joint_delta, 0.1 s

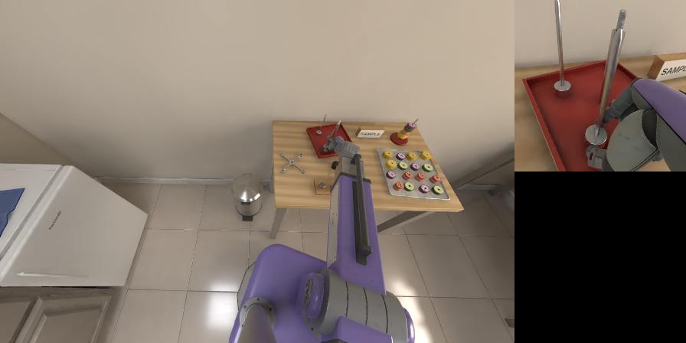R joints -2 75 83 14 -31 24, 739 82 34, 18 45 -87, 93 -36 0, 6, tips 11 29 121, 16 67 123, 7 32 70, -7 28 65, -17 31 57. Torso joints 706. Base. Camera 20 196 810, 49 19 -85, 36 -93 0

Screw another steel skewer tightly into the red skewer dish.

R500502499496499504499t501500499i500501500m500500500r500500498l501500500 B500500500
